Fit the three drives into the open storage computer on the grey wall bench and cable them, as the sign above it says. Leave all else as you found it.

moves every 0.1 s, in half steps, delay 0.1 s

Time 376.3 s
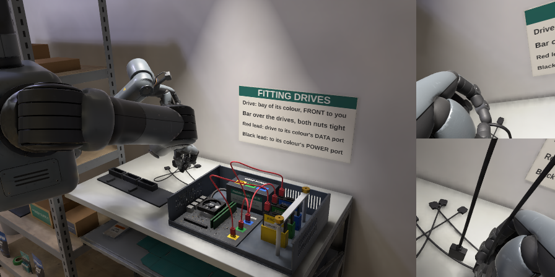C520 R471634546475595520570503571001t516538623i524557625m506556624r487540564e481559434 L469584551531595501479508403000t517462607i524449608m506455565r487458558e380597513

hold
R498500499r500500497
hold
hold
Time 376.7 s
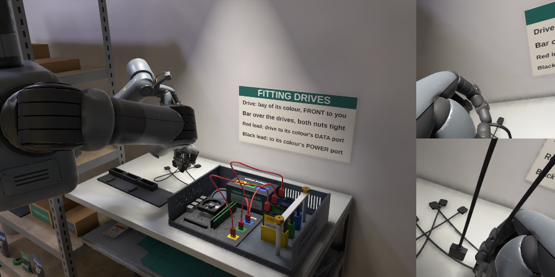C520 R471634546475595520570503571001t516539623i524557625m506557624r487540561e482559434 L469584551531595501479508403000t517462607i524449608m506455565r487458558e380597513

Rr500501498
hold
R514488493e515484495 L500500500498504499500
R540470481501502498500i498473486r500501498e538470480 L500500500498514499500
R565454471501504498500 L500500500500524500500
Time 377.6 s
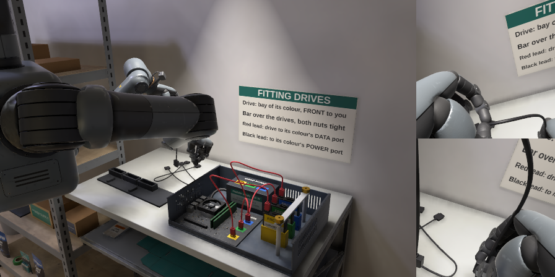C520 R487623539478595523572501569001t516539623i524557625m506557624r487542556e494550425 L469584551531595494459507409000t517462607i524449608m506455565r487458558e376597513

R556416475503504497500 L500500503500530500500
R534406482503506497500 L500498500500526500500
R512400492503506497500 L500498500500520500500
R497394500504506498500e505442491 L500498500498512499500
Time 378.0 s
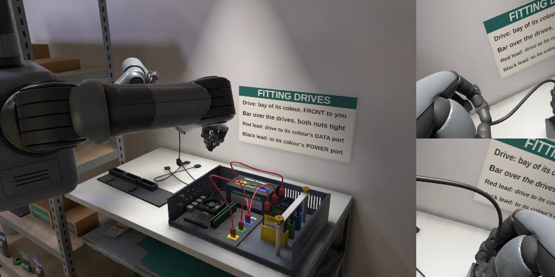C520 R500605533481595526575497566001t516539623i524557625m506557624r487542556e502539416 L469584551528595487440507420000t517462607i524449608m506455565r487458558e373596515

R489394504504506498500e500438497
R486396504503504497500
R485396503503504497500
R487408502503504497500
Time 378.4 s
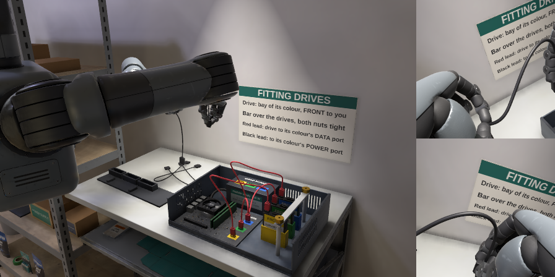C520 R498583534484594529577494563001t516539623i524557625m506557624r487542556e503527414 L469584551528595485436507424000t517462607i524449608m506455565r487458558e373596515

R490426502503504497500e492460501
R493452502
hold
R500496500
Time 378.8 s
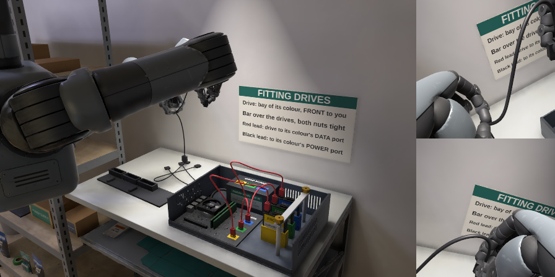C520 R496567534486594531579491561001t516539623i524557625m506557624r487542556e501519414 L469584551528595485436507424000t517462607i524449608m506455565r487458558e373596515

hold
hold
Lt500497499i500503499
Lt500500502i500499503m500501502
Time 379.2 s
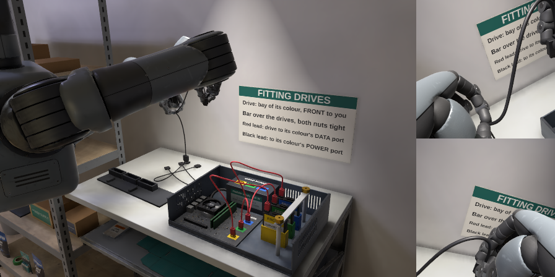C520 R496566534486594531579491561001t516539623i524557625m506557624r487542556e501519414 L470584551528595485436507424000t517462607i524449608m506455565r487458558e373596515

Lt500509510i501484514m500503516r500500501
Lt499527517i503461518m500485546r500501504
Lt500545513i504453511m500452555r500501505
Li503465502m500437541r500501506
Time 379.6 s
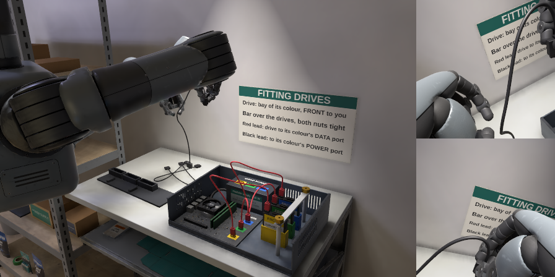C520 R496566534486594531579491561001t516539623i524557625m506557624r487542556e501519414 L469584551528595485436507423009t517471617i525433623m506458584r487458559e373596515

Lt501526498m500456515r500501505
Rt509544472i498473485m500476485r500501500 Li501493498m500481500r500501504
Li500495498m500490499
hold
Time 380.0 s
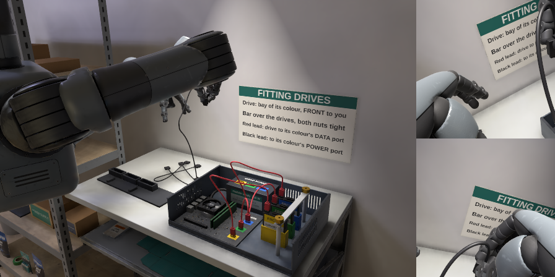C520 R496566534486594531579491561001t516539623i524557625m506556624r487542556e501519414 L469584551528595485436507423095t517511622i529398625m506400625r487460566e373596515

Lm500495500
L500502500t500494502i500499500m500502500
L497518503t500486502i499505500m500509500
L496540507t500482501i499510500m500512500
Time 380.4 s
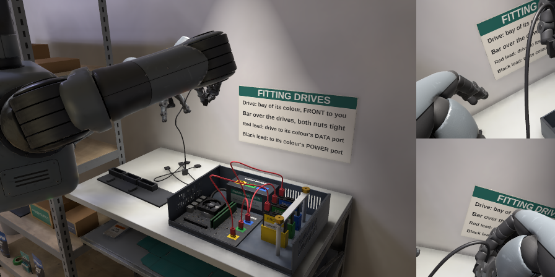C520 R496566534486594531579491561001t516539623i524557625m506556624r486543556e501519414 L469584551528595485436507423096t517512622i529398625m506394624r487460567e373596515

L495554509499500502500i499511500m500512500
L495560509t499490499i499510499m500512500
L498564509499498502500t499489500i499511500m500512500
L501568508499498502500t500486500i499511500m500512500
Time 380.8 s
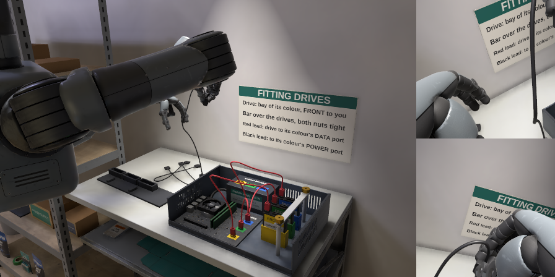C520 R496566534486594531579491561001t516539623i524557625m506556624r486543556e501519414 L469594553527595484436506424068t517493623i528410625m506408624r487460567e369598512

L502570507499498502500t500486500i499512500m500512500
L505570504499498502500t500490500i499512500m500512500
L509570502499500502500t500493500i499511500m500512500
L510568501499500502500t500501500i500501500m500501500
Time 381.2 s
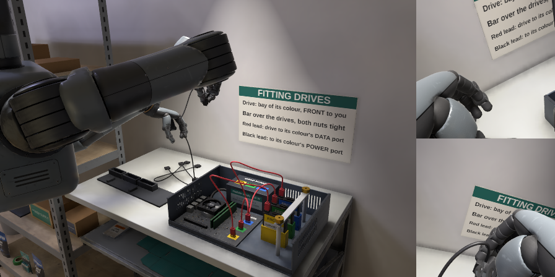C520 R496566534486594531579491561001t516539623i524557625m506556624r486543556e501519414 L469609554526595483437504423038t517478623i526424625m506423625r487460567e366601507

L513568498499498502500i500501500m500501500
L515568497499498502500t500498500i500503500m500503500
L517566496499498502500t500497500m500504500r500500499
L519564493t500500501i500502500m500501500r500499500
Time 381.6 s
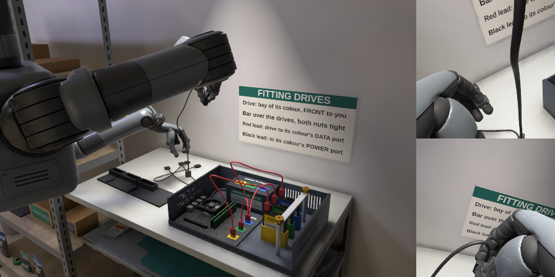C520 R496566534486594531579491561001t516539623i524557625m506556624r486543556e501519414 L472624554525595482437502422033t517478623i526429625m506428625r487460567e367603503

L519558493499500502500t500499500i500501500m500501500
L515552495t500495499i500503499m500503499r500500499
L514544496498498499500t500498500i500501500m500501500r500501500
L511538496498498499500m500501500
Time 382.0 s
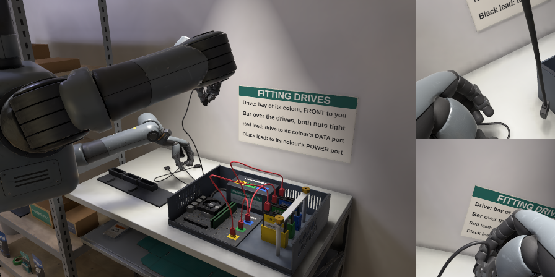C520 R496566534486594531579491561001t516539623i524557625m506556624r486543556e501519414 L476637553524595481437500422027t517475624i525432625m506431624r487459566e370605501

L508524497r500500501
hold
hold
hold
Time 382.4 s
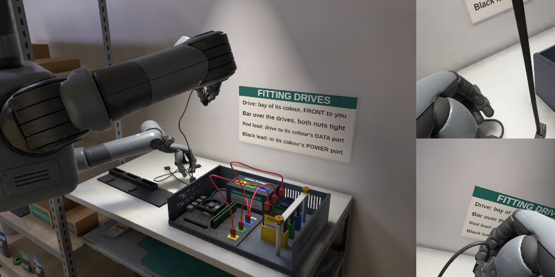C520 R496566534486594531579491561001t516539623i524557625m506556624r486543556e501519414 L477643552525595481438500422026t516475624i525432625m506432624r487460567e371606499

hold
Rt510543472i498472485
hold
hold
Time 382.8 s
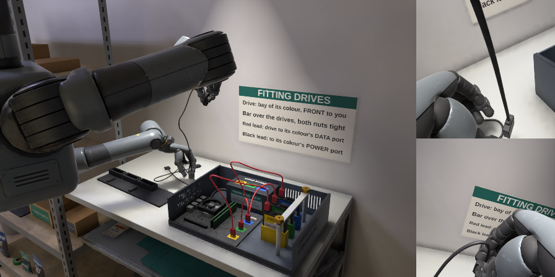C520 R496566534486594531579491561001t517539623i524557625m506556624r486543556e501519414 L477643552525595481438500422026t516475624i525432625m506432624r487460567e371606499

hold
hold
hold
hold
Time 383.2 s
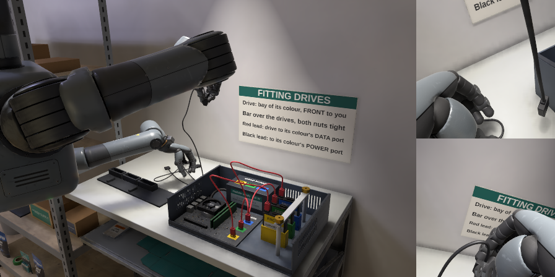C520 R496566534486594531579491561001t517538623i524557625m506556624r486543556e501519414 L477643552525595481438500422026t516475624i525432625m506432624r487460567e371606499

hold
hold
hold
hold
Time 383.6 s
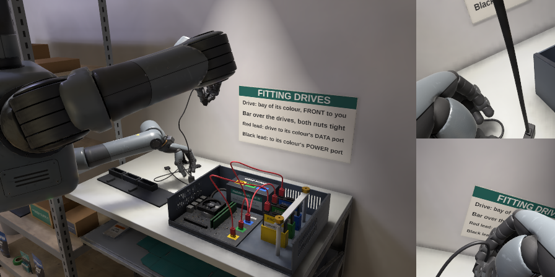C520 R496566534486594531579491561001t517538623i524557625m506556624r486543556e501519414 L477643552525595481438500422026t516475624i525432625m506432624r487460567e371606499

hold
hold
hold
hold
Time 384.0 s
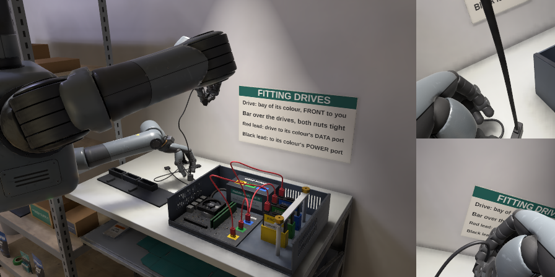C520 R496566534486594531579491561001t517538623i524557625m506556624r486543556e501519414 L477643552525595481438500422026t516475624i525432625m506432624r487460567e371606499

hold
hold
hold
hold
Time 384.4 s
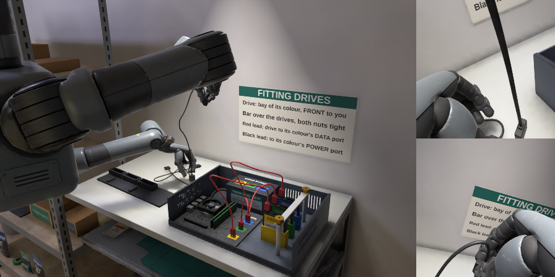C520 R496566534486594531579491561001t517538623i524557625m506556624r486543556e501519414 L477643552525595481438500422026t516475624i525432625m506432624r487460567e371606499

hold
hold
hold
hold
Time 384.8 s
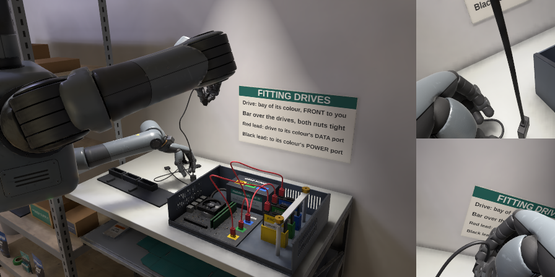C520 R496566534486594531579491561001t517538623i524557625m506556624r486543556e501519414 L477643552525595481438500422026t516475624i525432625m506432624r487460567e371606499

hold
hold
hold
hold
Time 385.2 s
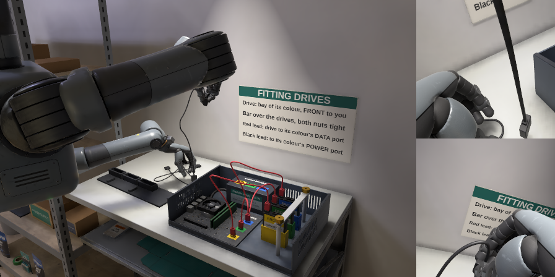C520 R496566534486594531579491561001t517538623i524557625m506556624r486543556e501519414 L477643552525595481438500422026t516475624i525432625m506432624r487460567e371606499

hold
hold
hold
hold
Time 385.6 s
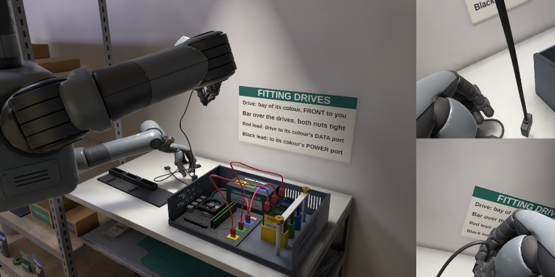C520 R496566534486594531579491561001t517538623i524557625m506556624r486543556e501519414 L477643552525595481438500422026t516475624i525432625m506432624r487460567e371606499

hold
Rt508543473i498472484m500477486
hold
hold
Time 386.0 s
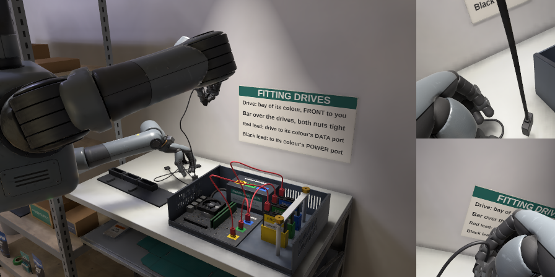C520 R496566534486594531579491561001t517538623i524557625m506556624r486543556e501519414 L477643552525595481438500422026t516475624i525432625m506432624r487460567e371606499

R495500503500512500500 L511506499500488500500
R491500508500522500500 L523514501497476500500
R485498511500530500500 L531520501497468500500
R485498511500534500500 L536522502498466499500
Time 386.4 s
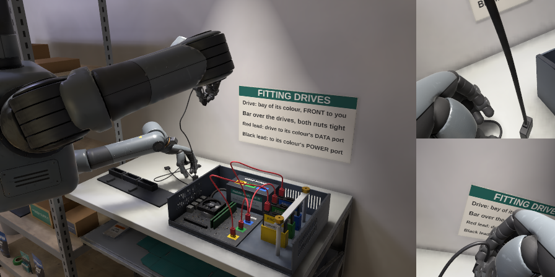C520 R495566535489594532583491555001t517538623i524556625m506556624r486543556e500519416 L480644552526595482445499417026t516475624i525432625m506432624r487460567e375607497

R484500510501534498500 L537522500498464499500
R484500510501534498500 L535520499498466499500
R482500511500534500500 L530516499498472499500e532496496
R484500513500534500500 L521512500500480497500e516492512
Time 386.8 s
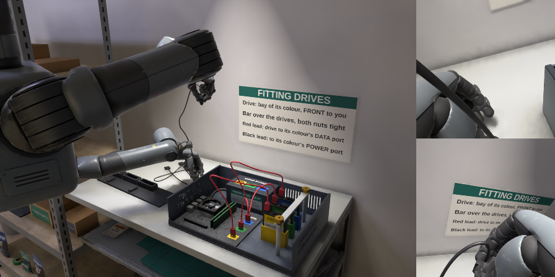C520 R492566538498594534595491529001t517538623i524556625m506556624r486543556e492519427 L488649552531594488470498405026t516475624i525432625m506432624r487460567e387608492

R483500514500534500500 L511506502501488498500e506494511
R483500514500534500500 L503504500
R482498511500534500500 L500500500500500500500
R485498511500532500500
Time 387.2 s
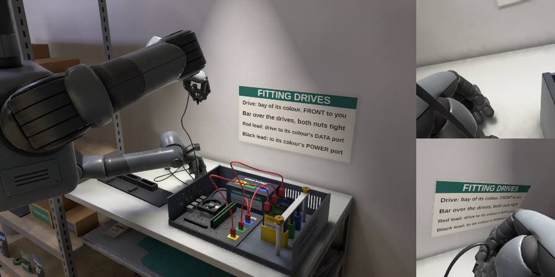C520 R489566541506594534599491507001t517538623i524556625m506556624r486543556e485519434 L491651552533594491478498403026t516475624i525432625m506432624r487460567e388607493

R488500508500526500500e453502533
R490500505500518500500
R495498503501510498500
hold
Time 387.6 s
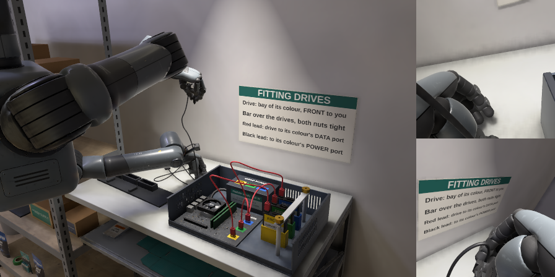C520 R487566542512594532599492487001t517538623i524556625m506556624r486543556e476520441 L490651553533594490477498403026t516475624i525432625m506432624r487460567e388607493

hold
hold
hold
L476490503500504500500
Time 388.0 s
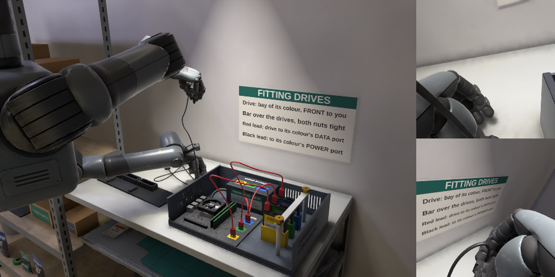C520 R487566543513594532599491486001t517538623i524556625m506556624r486543556e475520441 L491650552533594490477498403026t516475624i525432625m506432624r487460567e388607493

L456480505502508501500
L455474488502518501500
L466474466503526503500
L476478458503528503500
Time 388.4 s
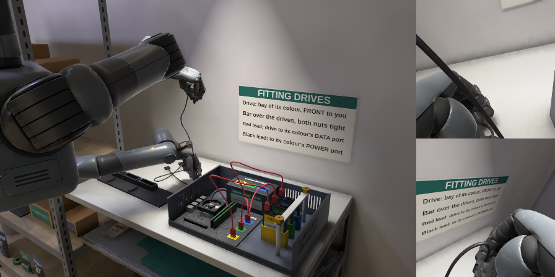C520 R487566543513594532599491486001t517538623i524556625m506556624r486543556e475520441 L484647552531594489471499404026t517475624i525432625m506432624r487460567e381608493

L484482460503526503500
L491488477
L497496492
L498500499499502502500
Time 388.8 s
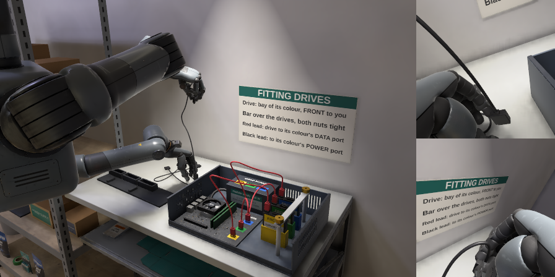C520 R487566543513594532599491486001t517538623i524556625m506556624r486543556e475520441 L480643544528595487455501411026t517475624i525432625m506432624r487460567e373609493

hold
hold
hold
L503496505498512499500
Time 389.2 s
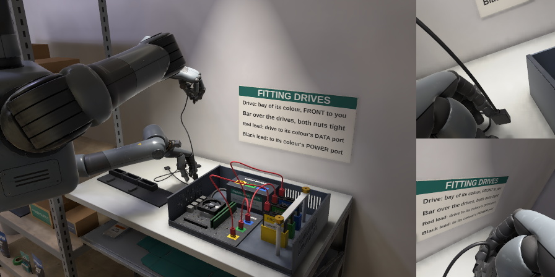C520 R487566543513594532599491486001t517538623i524556625m506556624r486543556e475520441 L479643544527595486454500411026t517475624i525432625m506432624r487460567e373608493

L508494512498526499500
R500500500 L509492513497534500500
L513494509497532500500
L522494493497520500500
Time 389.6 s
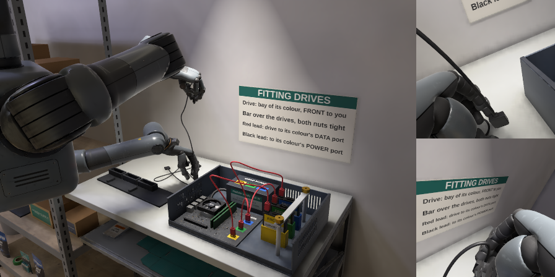C520 R487566543513594532599491486001t517538623i524556625m506556624r486543556e475520441 L481642546525595481441499420026t517475624i525432625m506432624r487460567e372606499

L528496479498510499500
L521498481
hold
hold
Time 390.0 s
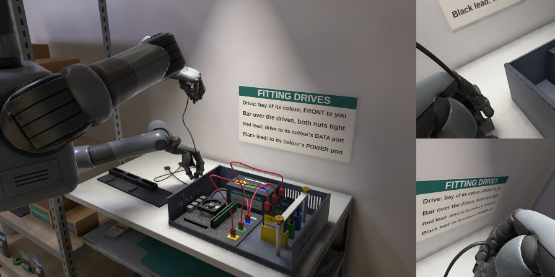C520 R487566542513594532599491486001t517538623i524556625m506556624r486543556e475520441 L485642543523595477433498426026t517475624i525432625m506432624r487460567e375605502

hold
hold
hold
hold
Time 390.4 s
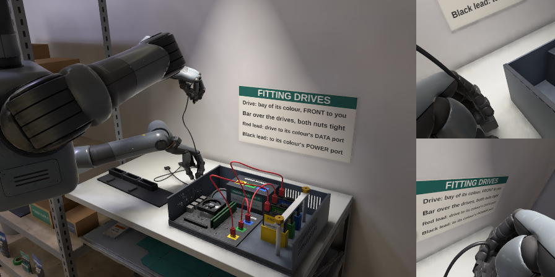C520 R487566543513594532599491486001t517538623i524556625m506556624r486543556e475520441 L485642543523595477433498426026t517475624i525432625m506432624r487460567e375605502

hold
hold
hold
L509500502503500497500
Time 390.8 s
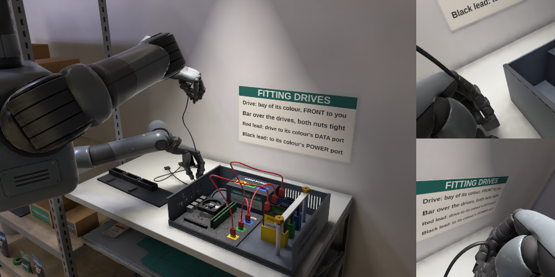C520 R487566543513594532599491486001t517538623i524556625m506556624r486543556e475520441 L485642543523595477433498426026t517475624i525432625m506432624r487460567e375605502

L517502504504500495500
L513502503
hold
hold
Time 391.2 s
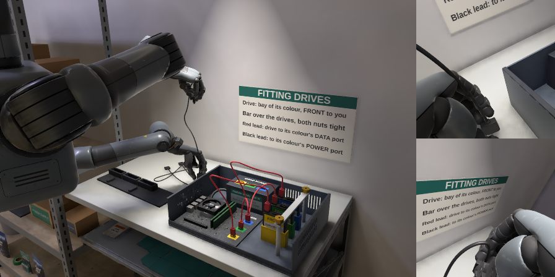C520 R487566543513594532599491486001t517538623i524556625m506556624r486543556e475520441 L488642544525595479433501426026t517475624i525432625m506432624r487460567e376605502

Rt508542474i498471483m500477485
hold
hold
hold
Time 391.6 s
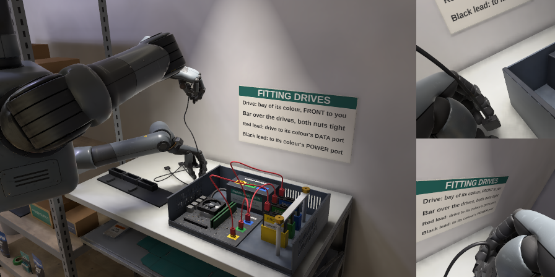C520 R487566543513594532599491486001t517538623i524556625m506556624r486543556e475520441 L488642544525594479433501426026t517475624i525432625m506432624r487460567e376605502

hold
hold
L510500504500502497500
L519500506500504494500
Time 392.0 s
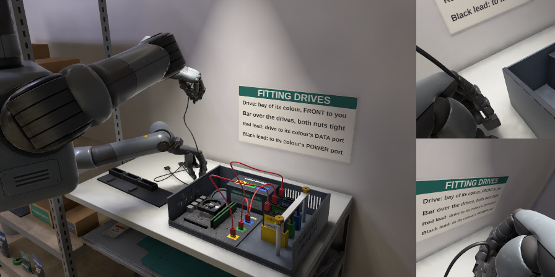C520 R487566543513594532599491486001t517538623i524556624m506556624r486543556e475520441 L488642544525594479433501426026t517475624i525432625m506432624r487460567e376605502

L515500505
hold
L501500498501500498500
hold
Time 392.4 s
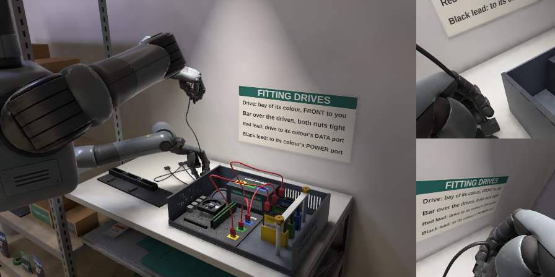C520 R487566543513594532599491486001t517538623i524556624m506556624r486543556e475520441 L491642545527594478432502427026t517475624i525432625m506432624r487460567e378604502

hold
hold
hold
hold
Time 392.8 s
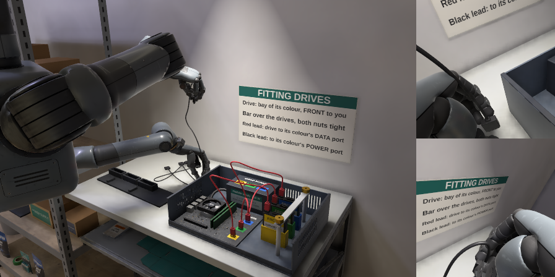C520 R487566543513594532599491486001t517538623i524556624m506556624r486543556e475520441 L491642545527594478432503427026t517475624i525432625m506432624r487460567e378604502

hold
hold
L509500502498504499500
L517500504498506499500
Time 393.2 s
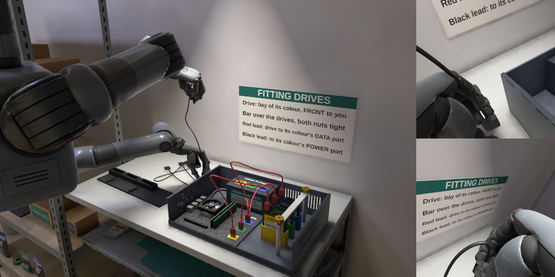C520 R487566543513594532599491486001t517538623i524556624m506556624r486543556e475520441 L491642545527594478432503427026t517475624i525432625m506432624r487460567e378605502

L513498503
L504498501
hold
hold
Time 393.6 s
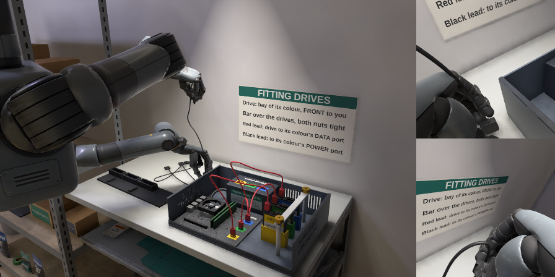C520 R487566543513594532599491486001t517538623i524556624m506556624r486543556e475520441 L493642545527593477430503429026t517475624i525432625m506432624r487460567e380604504

hold
hold
Lt500496500i500503500m500502500
Lt500494500i499506500m500505500
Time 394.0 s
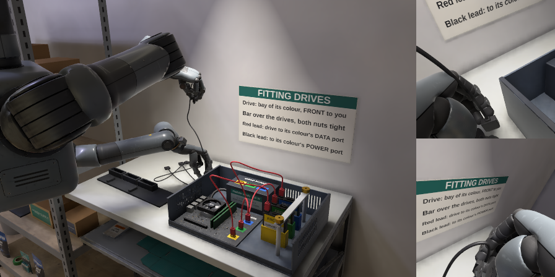C520 R487566543513594532599491486001t517538623i524556624m506556624r486543556e475520441 L493642545527593477430503429026t517475624i525432625m506432624r487460567e380604504

Lt500494500
Lt500494500i499506500m500505500
Lt500494500i499506500m500505500
Lt500495500i499506500m500505500
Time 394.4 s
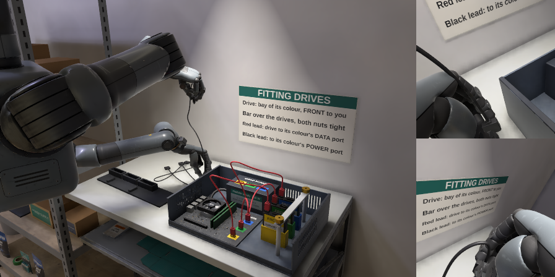C520 R487566543513594532599491486001t517538623i524556624m506556624r486543556e475520441 L493642545527593477430503429014t517468624i525438625m506437624r487460567e380604504

Lt500494500i499507500m500505500
Lt500496500i499507500m500505500
Lt500497499i500503499m500501500
Lt503480492i499510495m500508496r500500498
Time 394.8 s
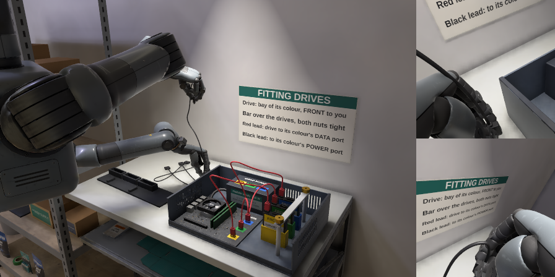C520 R487566543513594532599491486001t517538623i524556624m506556624r486543556e475520441 L493642545527593477430503429006t516465625i524444626m506442625r487460567e380604503

Lt506462481i498519490m500516491r500500497
Lt509451467i498526484m500522485
Lt509453469m500522486r500500497
Lt509456472i498527486r500500497
